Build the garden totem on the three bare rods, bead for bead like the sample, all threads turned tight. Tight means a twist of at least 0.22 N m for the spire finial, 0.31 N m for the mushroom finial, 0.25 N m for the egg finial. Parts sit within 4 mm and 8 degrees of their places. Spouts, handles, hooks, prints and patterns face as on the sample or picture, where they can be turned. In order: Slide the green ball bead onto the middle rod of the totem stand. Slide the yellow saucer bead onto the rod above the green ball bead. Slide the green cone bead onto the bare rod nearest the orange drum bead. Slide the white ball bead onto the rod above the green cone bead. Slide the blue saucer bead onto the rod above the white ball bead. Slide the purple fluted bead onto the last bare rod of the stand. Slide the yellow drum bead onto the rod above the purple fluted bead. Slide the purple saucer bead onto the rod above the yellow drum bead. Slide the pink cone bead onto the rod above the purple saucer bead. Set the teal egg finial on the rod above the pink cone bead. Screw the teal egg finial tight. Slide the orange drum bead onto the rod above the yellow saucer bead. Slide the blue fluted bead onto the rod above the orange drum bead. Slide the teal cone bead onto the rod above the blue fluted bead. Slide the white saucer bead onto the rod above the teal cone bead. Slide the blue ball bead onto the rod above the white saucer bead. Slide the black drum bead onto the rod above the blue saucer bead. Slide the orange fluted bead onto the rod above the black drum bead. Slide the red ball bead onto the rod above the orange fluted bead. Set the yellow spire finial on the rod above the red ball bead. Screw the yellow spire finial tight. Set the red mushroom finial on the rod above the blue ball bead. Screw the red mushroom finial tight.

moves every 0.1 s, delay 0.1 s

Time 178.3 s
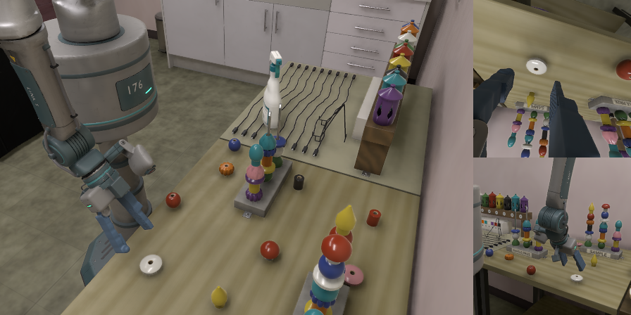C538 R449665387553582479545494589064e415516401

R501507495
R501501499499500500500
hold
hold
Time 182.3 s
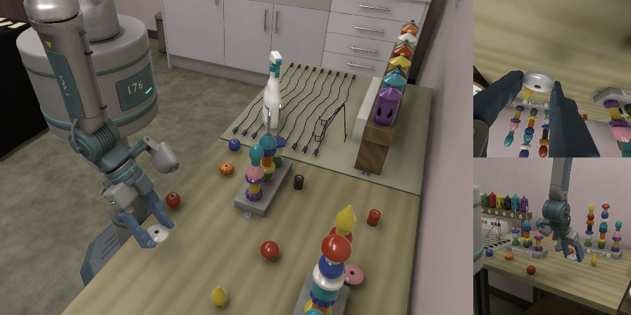C538 R464658388550584478548495587050e429511405

R531473533502499503500
R531473533501499503500
R531473534
R532473534500499502500
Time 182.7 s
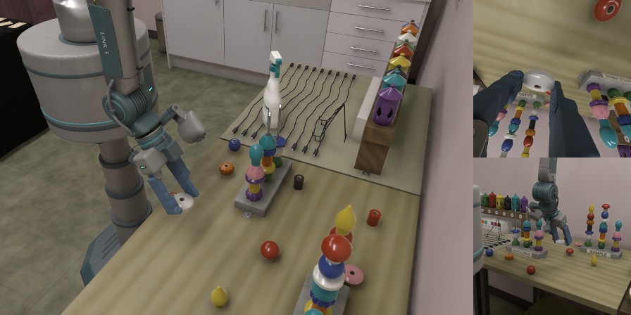C538 R478647402546587480548495588050e444498417

R532473533
R532472533499499501500
R532472533
R532473533499499500500
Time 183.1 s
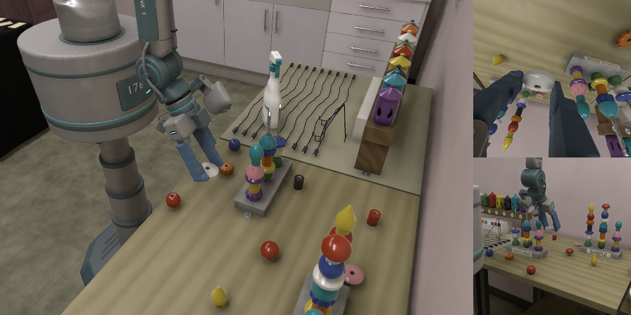C538 R493635416544587480547497588050e457486433

R532473532499500499500
R532472532499500498500
R533472533498499496500
R533473533499499496500
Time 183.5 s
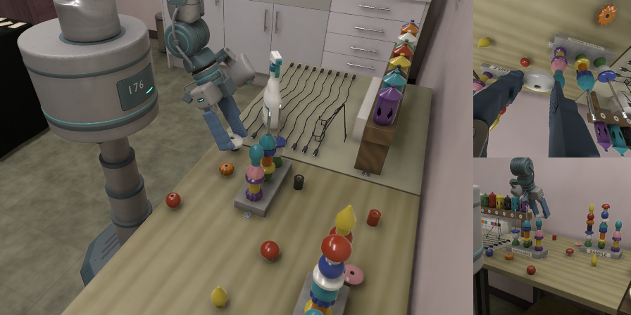C538 R507624430545586478547498588050e463476451

R533473533499499496500
R533474532500498495500
R531479531500498495500
R527485527500498496500
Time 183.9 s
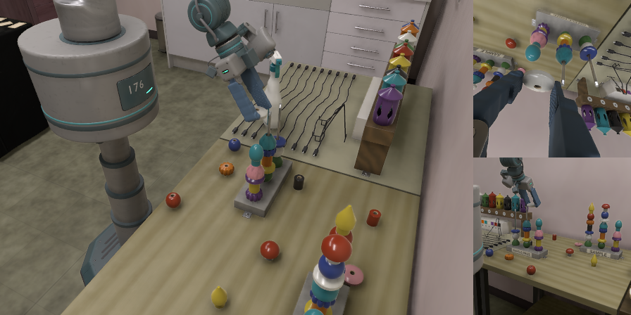C538 R522613444551583478545496589050e465468467

R519496519
R511504511
R504505504501499499500
hold
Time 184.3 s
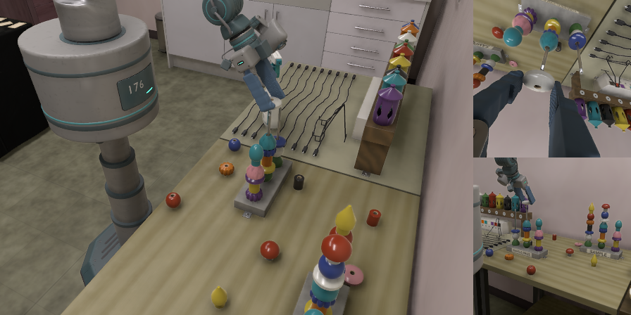C538 R530612451553582479544495590050e468468474

hold
hold
hold
hold
hold
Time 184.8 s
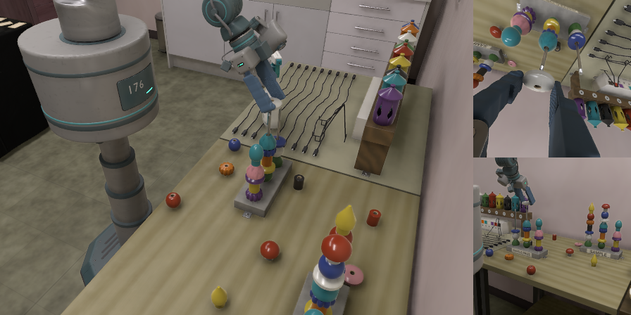C538 R530612451554582479544494590050e469469474

R498499499
hold
hold
hold
R498503501
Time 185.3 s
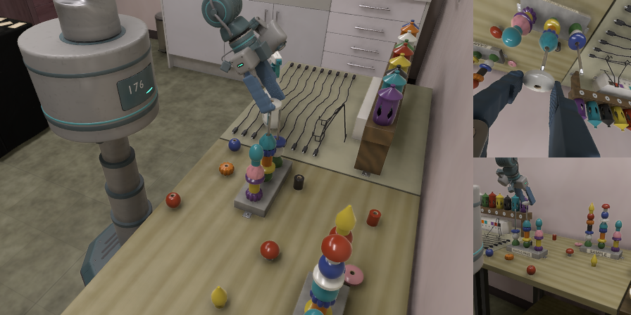C538 R530613451554582479544494590050e469469473

R498508501
R498510500
R498512500
R498517500
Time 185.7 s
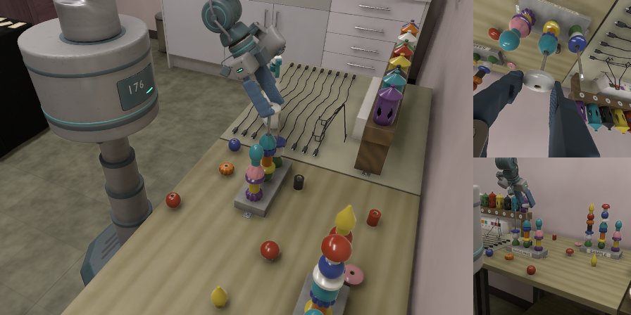C538 R530616451554582479543494590050e471471473

R499523500
R499527500
R499528500
R498522501
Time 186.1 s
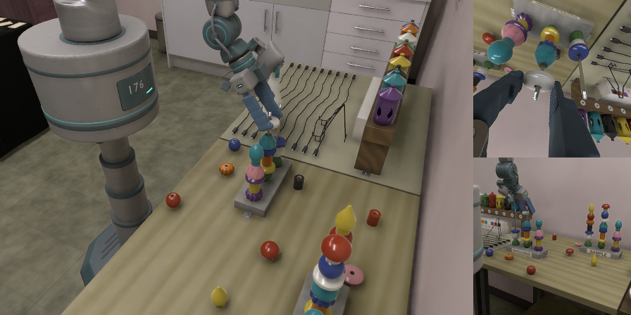C538 R530627451554582480543494590050e478480470

R498515501500500500510
R499506500500500500508
R499501500
hold
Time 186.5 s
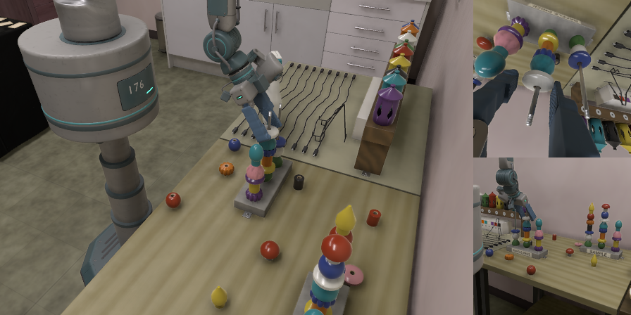C538 R530633451554582480543494590058e483487468

hold
hold
R495494503
R489489507
R480485513
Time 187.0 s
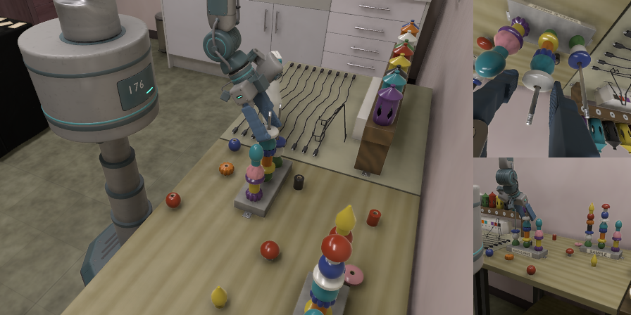C538 R529633451554582480544494590058e482486468

R474486518
R472496525501500501500
R473510531501501502500
R476521534501501503500
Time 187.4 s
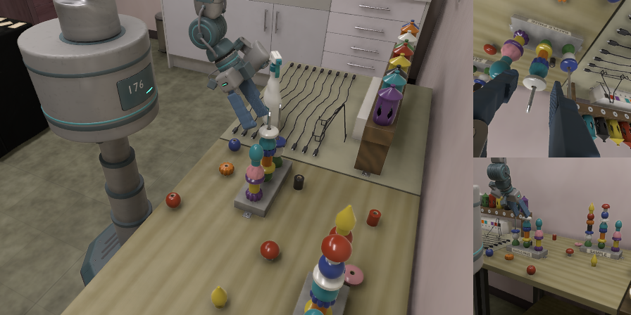C538 R519628459553582480544494590058e480481473

R478526535501501503500
R479528535
R478528535500500501497
R478527535498498500500
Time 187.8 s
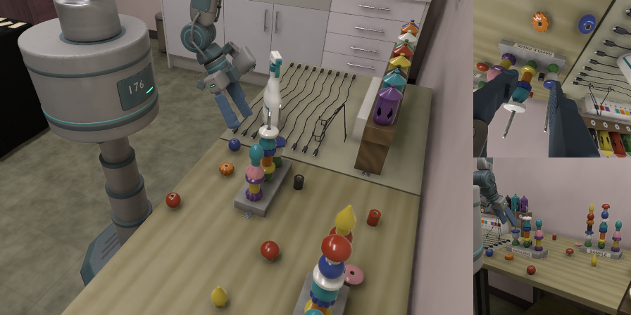C538 R510639474550584480545494589058e490491485

R479527535497497500500
R479529534497495500500
R481529533497494499500
R485530529497494499500
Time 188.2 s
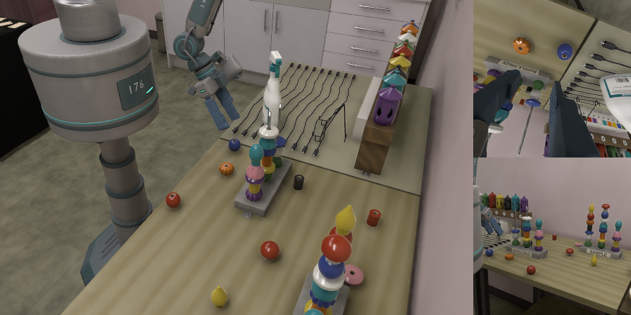C538 R501652490551584479541498591055e499509505

R490529524498495499500
R496523514499497499500
R500516506500498499500
R501508501
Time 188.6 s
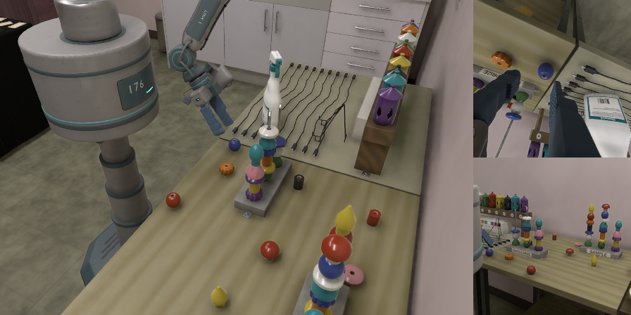C538 R497665500553582480535500594055e501526522

hold
hold
hold
R503506498
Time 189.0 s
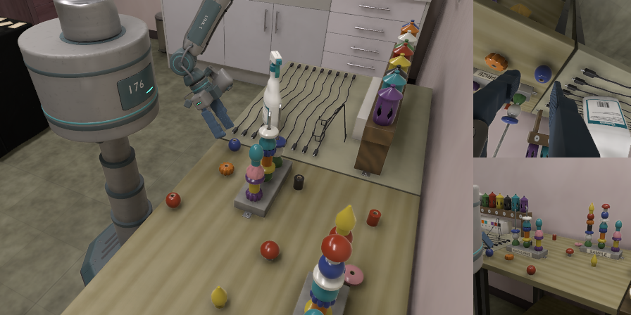C538 R498667500554582480534500594055e501529522

R509514496
R514522494
R517526493
R514523493
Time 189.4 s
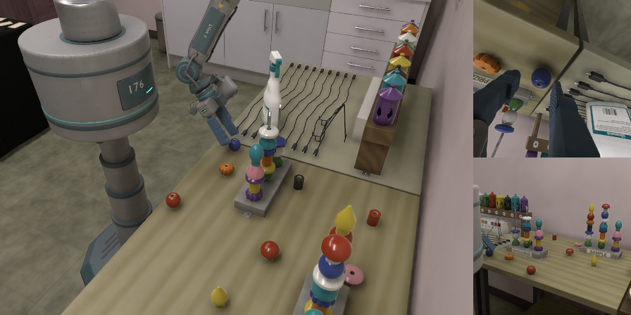C538 R503675499554582480534500594055e503533519

R508515493
R503506496
R500501499
R499499500
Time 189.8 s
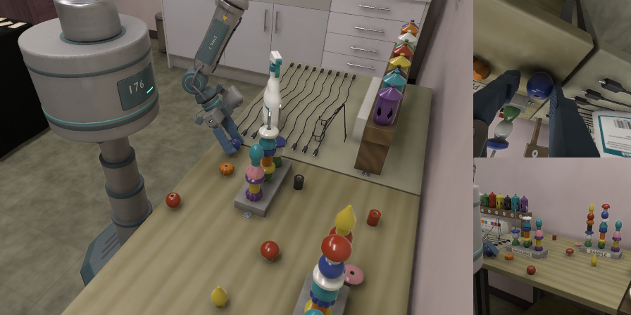C538 R507681496554582480534500594055e504539514

R499499500500500500460
R499499499500500500460
R499499499500500500460
R499498500500500500460
R499498500500500500490
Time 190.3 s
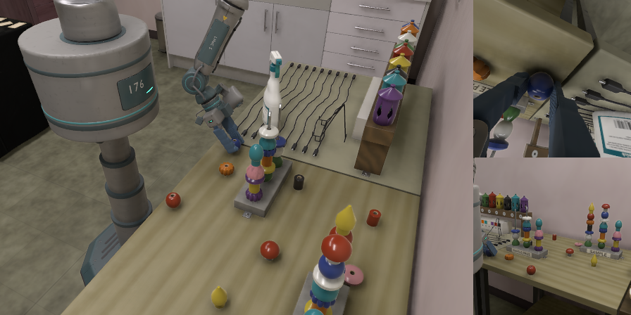C538 R507681496554582480534500594040e504539514

R499499500500500499490
R499499499500500499490
R499499500500500500500
R499499500
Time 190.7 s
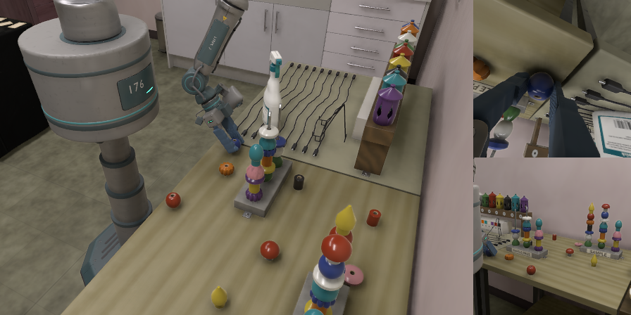C538 R507681496554582480534500594040e504540514

hold
hold
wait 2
R499490499
R499480499
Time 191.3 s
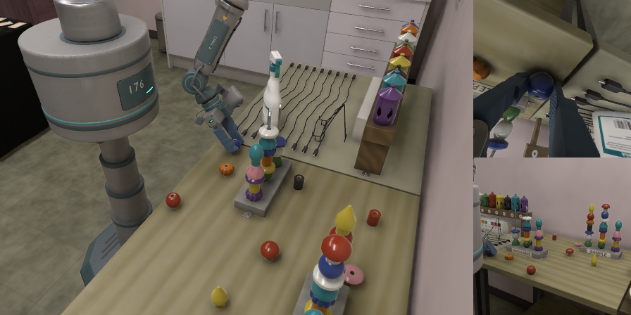C538 R507680496554582480534500594040e504539514

R498467500501500501500
R498456500501499502500
R499448499501498503500
R500446498502497503500
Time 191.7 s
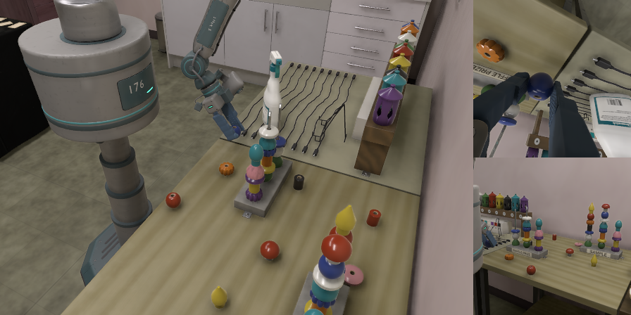C538 R506665496552583482533500594040e503525513

R502446494502498502500
R505447488502499502500
R509450481502500501500
R511454474502501500500
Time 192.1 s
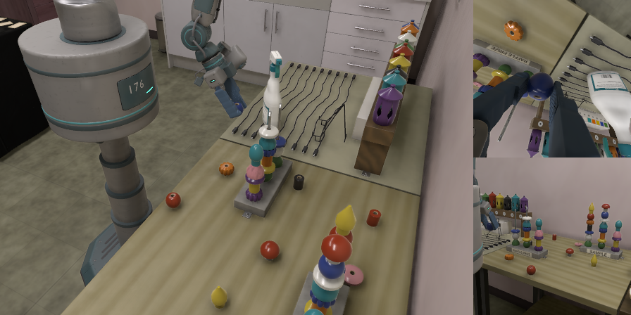C538 R508642493550586486531498595040e494497504

R514459468501502499500
R517463463500503498500
R519467460499503498500
R520469459498502498500
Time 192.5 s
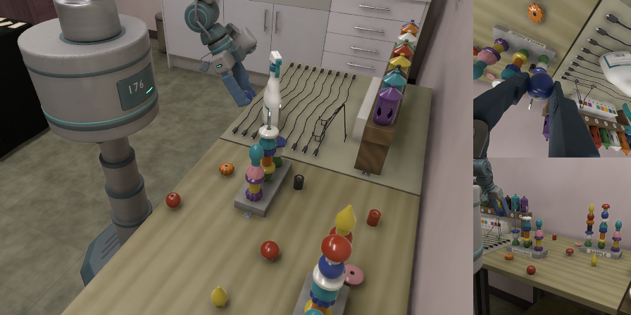C538 R515625478551585485533496594040e481477489

R520470458498502498500
R519470458497502498500
R518475460497502498500
R516482465497502498500
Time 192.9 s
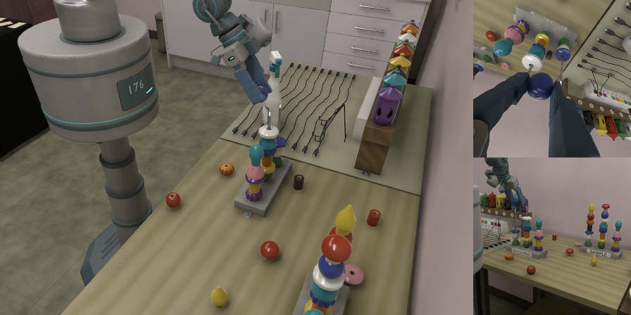C538 R524613460552583482536498593040e469468479

R512494475
R506503486
R502504494
hold
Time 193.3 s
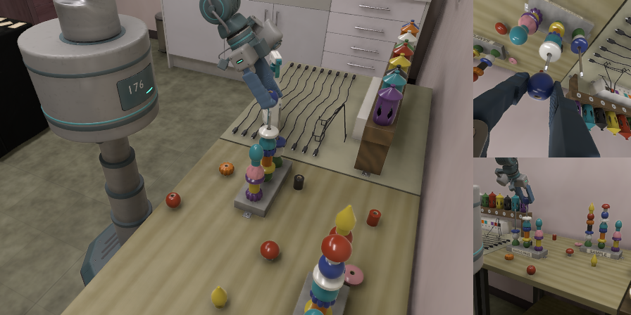C538 R528611450553582479537500593040e467467474

hold
R499499501
hold
R500504500
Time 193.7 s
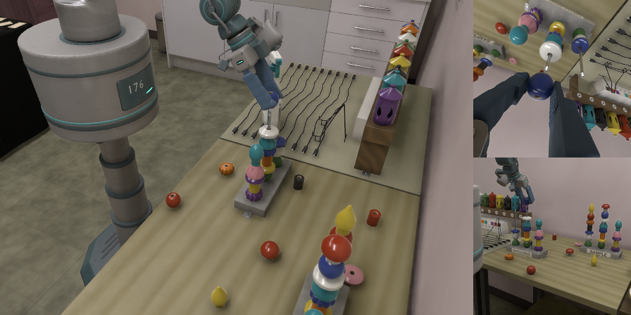C538 R528612450553582479537500593040e467468473

R500509500
R500513500
R499514501
R499520501
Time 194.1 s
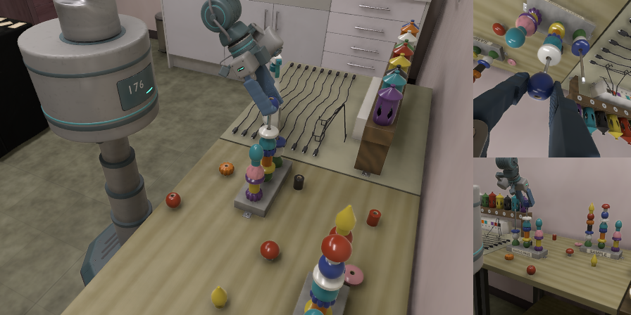C538 R529616450553582479537500593040e470471472

R498525500
R499523500
R499516500499500500510
R498507501499500500508
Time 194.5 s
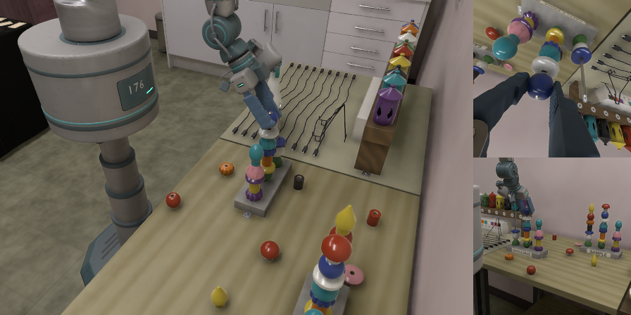C538 R529626450553582479537500593040e477479470

R498501501
hold
hold
hold
R494494503
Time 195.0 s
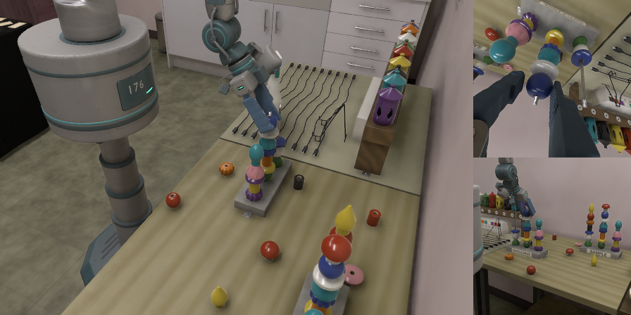C538 R529628450553582478537501593048e479481469

R488488506
R481477509
R477467510
R481457507
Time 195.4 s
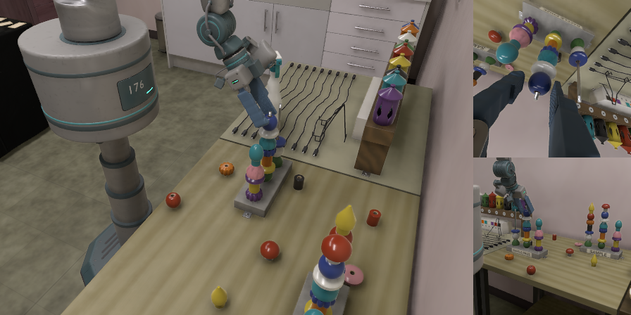C538 R525623452553582478537501593048e475476471

R490451504
R498448504
R505449507
R512457514501500500500
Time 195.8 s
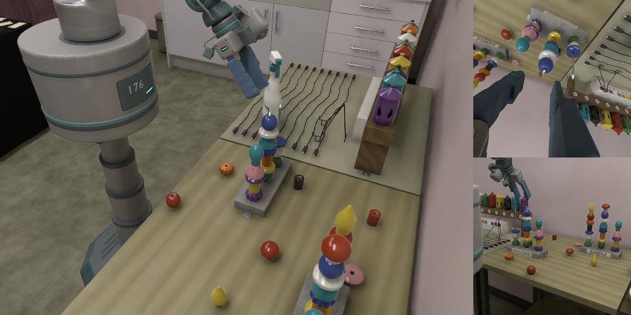C538 R520603455553582478537501593048e458460479

R520469521501499500500
R527487529502496501500
R532503533504494503500
R534515527505495504500
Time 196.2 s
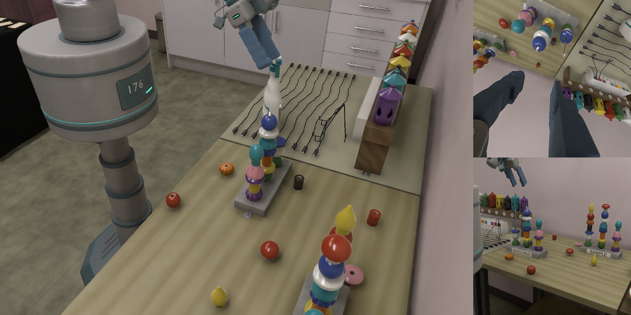C538 R528590464553583481535499594048e449453487

R534520516505497504500
R532522496504501505500
R528522477505506505500
R522523467505508505500
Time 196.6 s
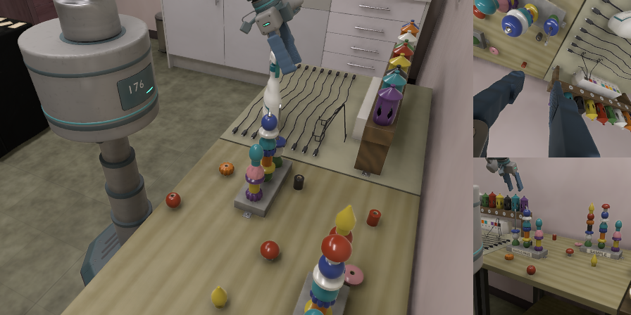C538 R543598470548587489531495595048e462461486

R516524464505509506494
R511532468505509508500
R508541473505508510500
R504548481504506511500
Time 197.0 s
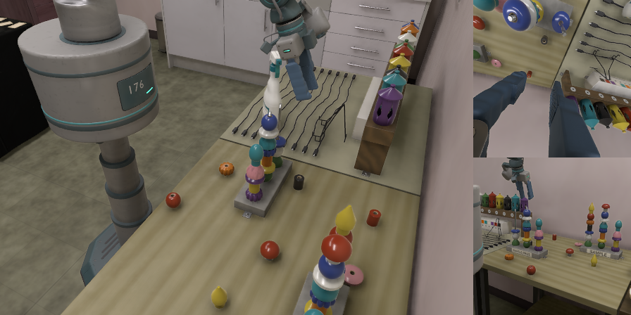C538 R551610455537592491544491589042e474473477

R501550489504505511500
R498551495504505511500
R497551498504504511500
R497551500503503511500
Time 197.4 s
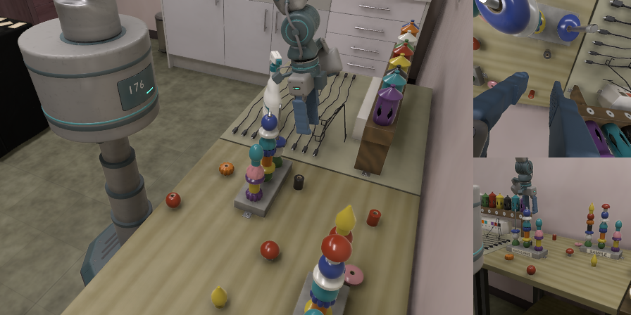C538 R552632449520598495553494585042e486491470

R497551500503503510500
R497548501502502508500
R497544501502502506500
R498533501501501504500
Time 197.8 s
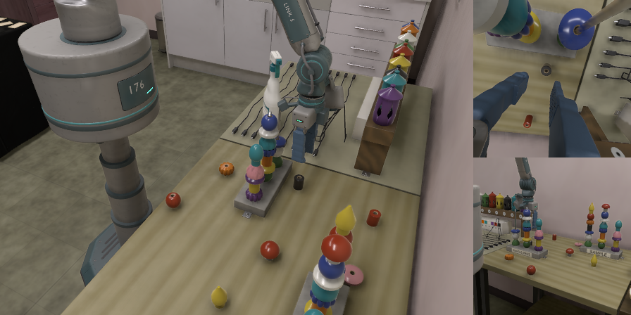C538 R552655449504600499557499582042e496513467

R499522500
R499510500
hold
hold
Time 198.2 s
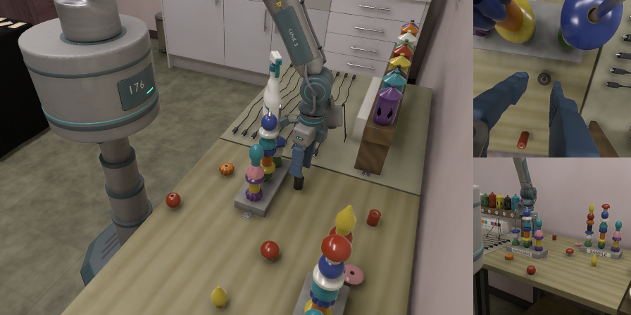C538 R551666450500600500558500582042e498524467

hold
hold
R498505500
R498513500
